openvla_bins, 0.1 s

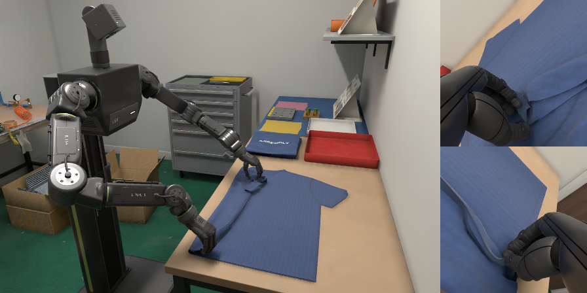R -43 318 1025, 3 93 37, 95 9 -30, 0, tips 14 43 101, 18 49 106, 3 45 105, -11 40 102, -23 41 92. L 146 137 1436, 12 93 34, -94 0 33, 21, tips 12 -23 105, 18 -56 105, 3 -56 105, -10 -57 102, -24 -58 92. Base. Camera 1496, -2 -93 -37

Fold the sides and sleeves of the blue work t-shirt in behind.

128 128 128 128 128 128 0 128 128 128 128 128 128 128 128 128 128 128 128 128 128 128 128 130 128 128 128 128 85 128 129 128 128 127 128 128 127 128 128 127 128 128 127 128 128 128 128
